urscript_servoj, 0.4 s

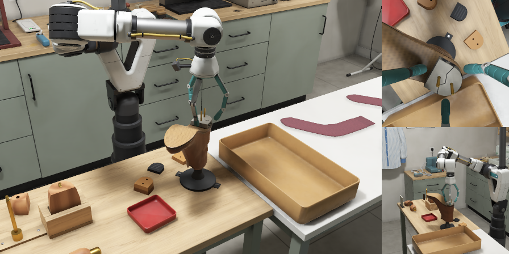R joints 119 16 -104 87 -66 85 123, 490 64 227, 0 0 -100, -57 82 0, 68, tips 0 -41 199, 35 20 199, -35 20 199. Torso joints 316. Camera 1449 -531 862, -74 43 -51, 49 87 1
servoj([2.0733, 0.2746, -1.8140, 1.5265, -1.1453, 1.4865, 2.1445])
rq_move(155)
set_thumb([0.000, -0.041, 0.199])
set_index([0.035, 0.020, 0.199])
set_middle([-0.035, 0.020, 0.199])
set_torso([0.316])

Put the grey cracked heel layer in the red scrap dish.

servoj([2.0715, 0.2754, -1.8238, 1.5351, -1.1481, 1.4706, 2.1474])
set_index([0.035, 0.021, 0.199])
set_middle([-0.035, 0.021, 0.199])
